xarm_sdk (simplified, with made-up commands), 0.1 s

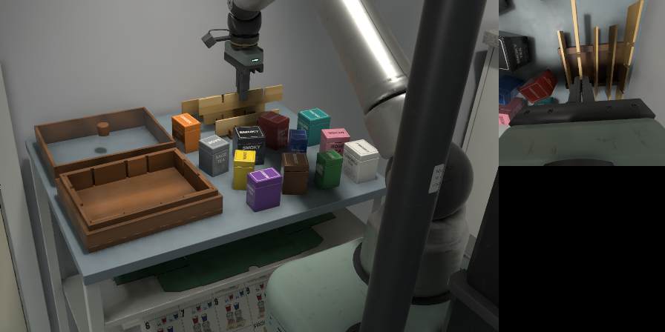R 687 -59 88, 0 -1 -100, 100 0 0, 3. Base. Camera -416 553 620, 75 -44 -50, -48 -88 4
arm.set_servo_cartesian([687.4, -59.4, 87.8, 179.7, 0.6, 89.9])
arm.set_gripper_position(23)
base.move(0.0, 0.0, 0.0)

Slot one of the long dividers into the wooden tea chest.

arm.set_servo_cartesian([684.2, -53.1, 108.8, 179.7, 0.6, 84.9])
arm.set_gripper_position(0)
base.move(0.0, 0.2, 0.0)
